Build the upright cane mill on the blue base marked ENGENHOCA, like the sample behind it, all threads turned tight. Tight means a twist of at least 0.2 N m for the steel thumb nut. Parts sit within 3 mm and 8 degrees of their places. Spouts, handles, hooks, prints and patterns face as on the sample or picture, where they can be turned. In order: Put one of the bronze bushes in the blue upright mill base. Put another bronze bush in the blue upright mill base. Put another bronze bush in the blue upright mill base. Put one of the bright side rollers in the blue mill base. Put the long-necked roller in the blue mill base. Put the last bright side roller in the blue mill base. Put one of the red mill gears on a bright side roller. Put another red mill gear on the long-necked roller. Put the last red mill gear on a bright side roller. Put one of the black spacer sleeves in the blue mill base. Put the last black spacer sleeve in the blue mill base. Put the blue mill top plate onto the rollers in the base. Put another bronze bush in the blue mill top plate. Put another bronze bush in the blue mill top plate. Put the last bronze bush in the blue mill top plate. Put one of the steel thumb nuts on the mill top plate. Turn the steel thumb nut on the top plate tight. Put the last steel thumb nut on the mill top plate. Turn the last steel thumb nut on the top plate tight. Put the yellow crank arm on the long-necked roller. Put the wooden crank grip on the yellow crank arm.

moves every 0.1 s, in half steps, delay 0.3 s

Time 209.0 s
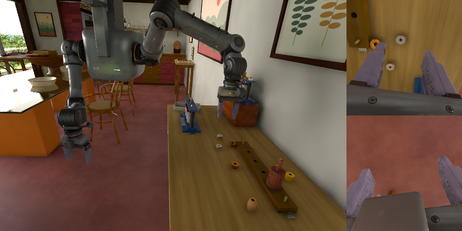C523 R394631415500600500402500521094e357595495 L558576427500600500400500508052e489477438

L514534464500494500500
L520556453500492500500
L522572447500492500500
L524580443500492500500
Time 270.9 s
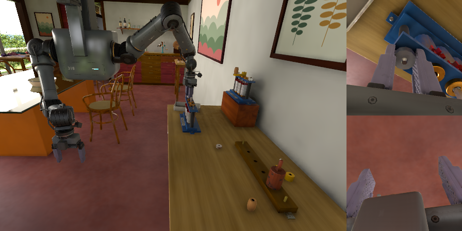C523 R385631413500600500400500495094e330595481 L525589536501600500544499410027e494475485

L503500503504584501500
L503500503504572501500
L503500503504548501500
L501500501500484500500
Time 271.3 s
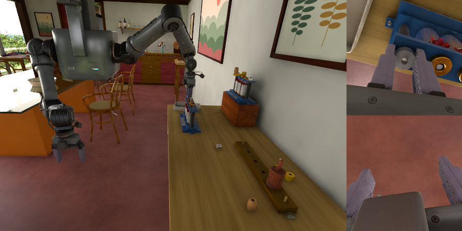C523 R385631414500600500400500495094e330595481 L525589536500600499510499400027e495477483

hold
hold
hold
hold
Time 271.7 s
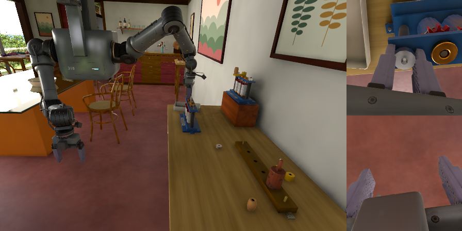C523 R385631413500600500400500495094e330595481 L525589537500600499483499401027e495479482

L500500500499506499500
L500500500500512500500
hold
hold
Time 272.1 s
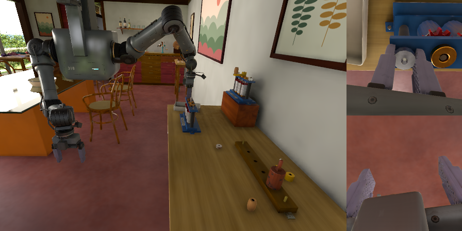C523 R386631413500600500400500495094e330595481 L525589537500600499488499401027e495479482

L501500501500508500500
L501500501500514500500
L500500500500512500500
hold
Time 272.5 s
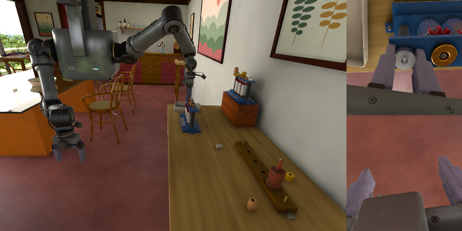C523 R386631414500600500400500495094e330595481 L525589537500600499483499401027e495479482

hold
hold
L501500501500544500500
L500500500500586500500
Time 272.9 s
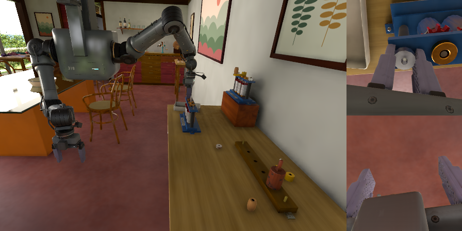C523 R386631414500600500400500495094e330595481 L525589537500600499477499403027e495479481

L500500500501600499500
L500500500500480500500
hold
hold
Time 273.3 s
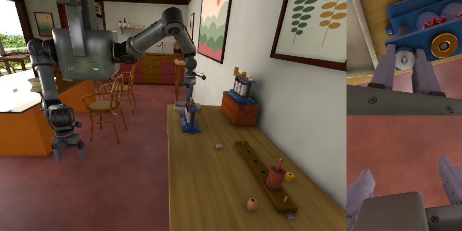C523 R386631414500600500400500495094e330595481 L525589537500600499449499414027e496481480

hold
hold
L500500500500502500500
L500500500500508500500
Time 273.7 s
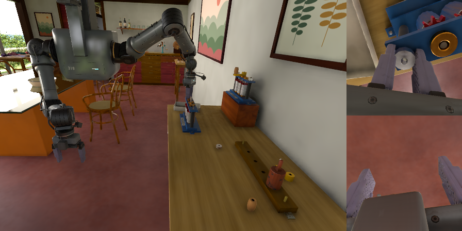C523 R386631414500600500400500495094e330595481 L525589537500600499455499411027e495481480

hold
L500500500500508500500
hold
hold
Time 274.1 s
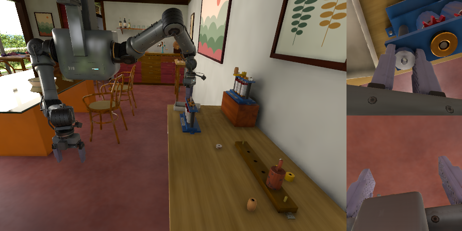C523 R386631414500600500400500495094e330595481 L525589537500600499454499411027e496481480

L500500500500506500511
hold
L500500500500504500500
hold
hold
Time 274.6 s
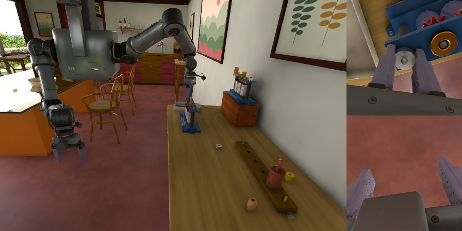C523 R386631414500600500400500495094e330595481 L525589537500600499453499412027e496481480

hold
hold
hold
L503474494
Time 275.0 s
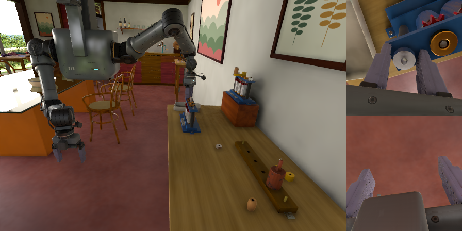C523 R386631414500600500400500495094e330595481 L525589537500600499451499413038e496481480

L507450484500502500500
L518446454500506500500
L529456425500510500510
L534474408500514500500
L538490401500514500500
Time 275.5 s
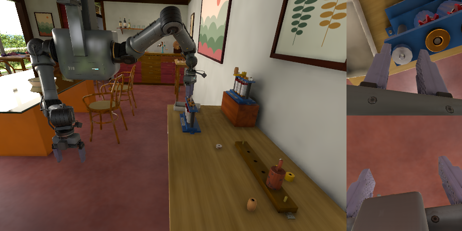C523 R386631414500600500400500495094e330595481 L526583535500600499451500413038e493479478

L536504400500514500500e471496475
L536516400500514500500e481502479
L538524401500514500500
L536528403500514500500
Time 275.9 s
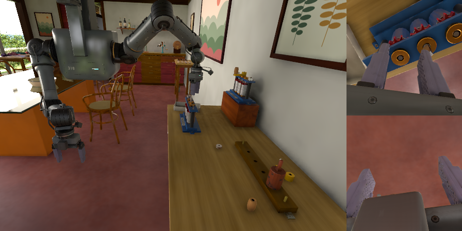C523 R386631414500600500400500495094e330595481 L533577516500600500443500418048e483475470

L536532405499514499500
L535534407499514499500
L534538408500512500500
L534544408500512500500
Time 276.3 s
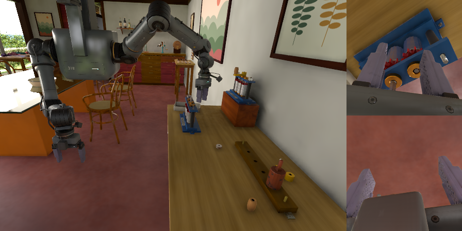C523 R386631414500600500400500495094e330595481 L542582494499600500434500425048e481478466

L534548408499512499500
L534550411499512499500
L534548411499514499500
L534548414499514499500
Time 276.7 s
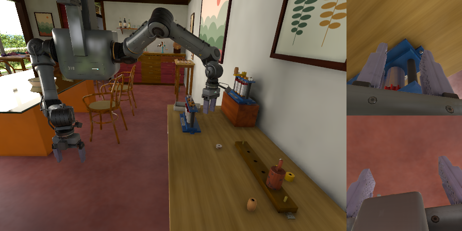C523 R386631414500600500400500495094e330595481 L550590473499600500427500432048e484485463

L534554417500512500500
L529558425500510500500
L520556453499506499500
L509548478
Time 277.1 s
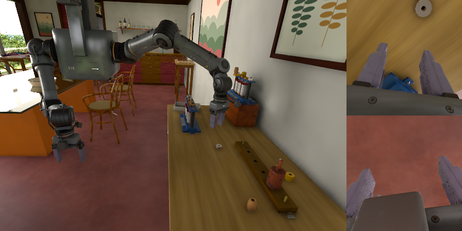C523 R386631414500600500400500495094e330595481 L557601453500600500420500440048e490497463

L503530494499502499500
hold
hold
hold
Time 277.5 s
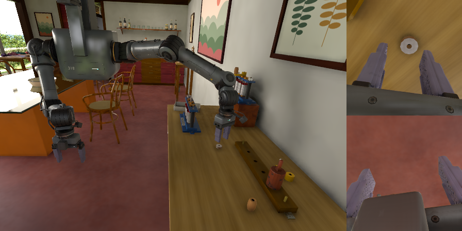C523 R386631414500600500400500495094e330595481 L561613441499600500418500443048e496510466

L493518499500502500500
L486536498500504500500
L489540498
L496534499
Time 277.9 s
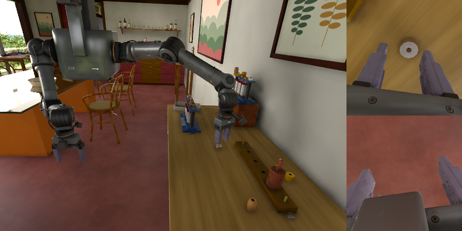C523 R386631414500600500400500495094e330595481 L562614441500600500417500444048e496511466

L500520500
hold
hold
hold
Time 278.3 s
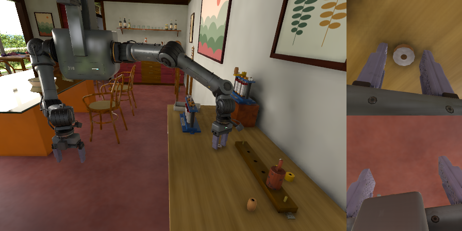C523 R385631414500600500400500495094e330595481 L559622441500600500416500446048e496516465

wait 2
L500500497
hold
L500500500
hold
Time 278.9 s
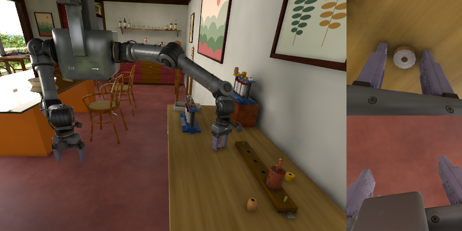C523 R386631414500600500400500495094e330595481 L559623441500600500416500445048e496517465

hold
L500500500500500500469
hold
hold
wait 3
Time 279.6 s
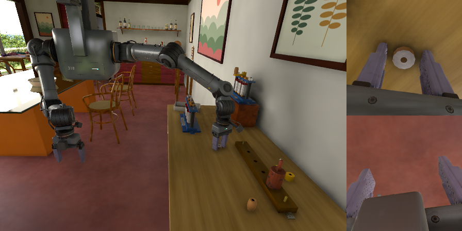C523 R386631414500600500400500495094e330595481 L559623440500600500416500445048e496517465

hold
hold
L499474501500496500500
L495450506500486500500
L486440517500460500500
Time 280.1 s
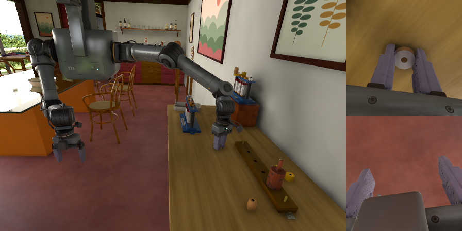C523 R386631414500600500400500495094e330595481 L559623440500600500416500445027e496517465

L478442532501432501500e479414499
L473450541501418501500
L470456543501414501500
L470458541503414500500
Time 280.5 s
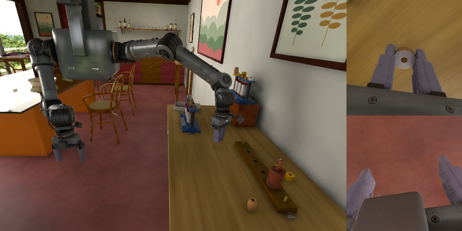C523 R386631413500600500400500495094e330595481 L557612443500600499431500428027e493507463

L472460539503414500500
L472460539500412500500
L470458541500412500500
L470458541501414501500
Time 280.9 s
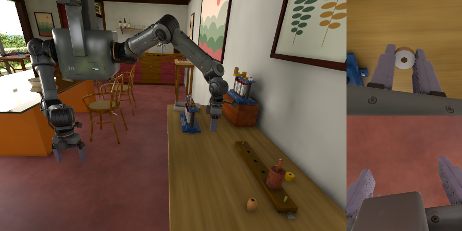C523 R386631414500600500400500495094e330595481 L551602452500600500490500401027e489489466

L470460541501414501500
L473460541500412500500e486440547
L473458541500412500500e486442553
L472458542500414500500
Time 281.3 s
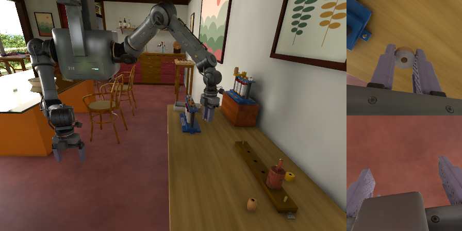C523 R386631414500600500400500495094e330595481 L544593462500600500554500416027e485475473

L470460541501414501500
L470460541501412501500e471460531
L472458539500412500500e459466508
L472458539500412500500e458468504
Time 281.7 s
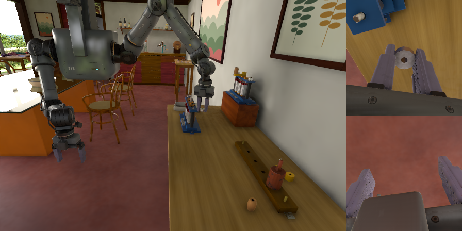C523 R386631414500600500400500495094e330595481 L538584471501600500595499469027e481462484

L472466539500416500500e464472510
L476492535500428500500e485486513
L481520526500444503500
L491536513501468501500
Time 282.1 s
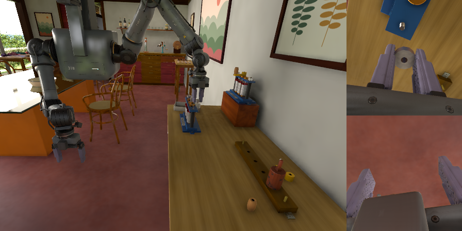C523 R386631414500600500400500495094e330595481 L531575480501600500594499535027e473453488

L497536503500490500500
L500522500
hold
hold
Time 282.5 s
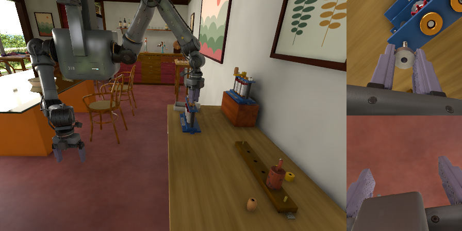C523 R386631414500600500400500495094e330595481 L528580484500600501576500565027e473452490

L500500500
hold
L501504501
L501508501
L501510501
L500510500
